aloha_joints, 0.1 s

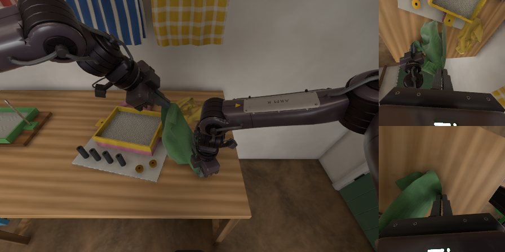R joints 98 22 -112 104 -66 4 58, 426 -44 32, -2 7 -100, -93 -38 -1, 4. L joints 119 50 -100 112 -57 18 73, 512 70 287, 28 -50 -82, 96 8 29, 2. Torso joints 686. Base. Head 0 47. Camera 136 1 596, 68 0 -73, 0 -100 0
[2.083, 0.871, -1.750, 1.958, -1.003, 0.312, 1.269, 0.02, 1.702, 0.389, -1.960, 1.808, -1.151, 0.067, 1.017, 0.03, 0.686, 0.000, 0.000, 0.000, -0.001, 0.820]

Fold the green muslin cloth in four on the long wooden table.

[2.082, 0.871, -1.750, 1.959, -1.002, 0.311, 1.269, 0.00, 1.728, 0.400, -1.937, 1.827, -1.178, 0.091, 1.028, 0.00, 0.686, 0.000, 0.000, 0.000, -0.001, 0.820]
